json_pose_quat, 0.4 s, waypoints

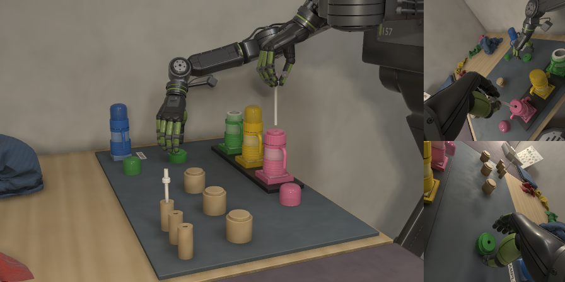R 503 -416 60, 1 0 -100, 50 86 0, 68, tips 15 5 125, 21 88 125, 4 88 125, -12 89 122, -27 87 110. L 333 -151 272, 1 0 -100, -94 34 -1, 7, tips 15 -36 124, 21 -57 125, 4 -60 125, -13 -54 121, -28 -55 109. Base. Camera 903 904 470, -34 -90 -28, -93 36 -1
{"right": {"position": [0.503, -0.416, 0.060], "rotation": [0.005, 0.260, 0.966, -0.001], "gripper": 0.068, "thumb": [0.015, 0.005, 0.125], "index": [0.021, 0.088, 0.125], "middle": [0.004, 0.088, 0.125], "ring": [-0.012, 0.089, 0.122], "little": [-0.027, 0.087, 0.110]}, "left": {"position": [0.333, -0.151, 0.272], "rotation": [0.002, -0.574, 0.819, -0.002], "gripper": 0.007, "thumb": [0.015, -0.036, 0.124], "index": [0.021, -0.057, 0.125], "middle": [0.004, -0.060, 0.125], "ring": [-0.013, -0.054, 0.121], "little": [-0.028, -0.055, 0.109]}, "base": [0.000, 0.000, 0.000]}

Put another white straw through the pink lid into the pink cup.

{"right": {"position": [0.504, -0.414, 0.059], "gripper": 0.067, "little": [-0.028, 0.091, 0.108]}, "left": {"position": [0.327, -0.155, 0.267], "rotation": [0.001, -0.574, 0.819, -0.001], "gripper": 0.000, "thumb": [0.016, -0.046, 0.121], "index": [0.021, -0.052, 0.123], "middle": [0.005, -0.055, 0.123]}}
